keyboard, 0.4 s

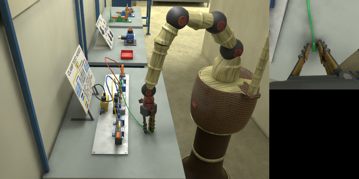R 111 1008 1115, 5 100 -7, 83 0 56, 29. Base. Camera 1880, 1 54 84, 100 -3 0

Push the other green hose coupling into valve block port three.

> x29
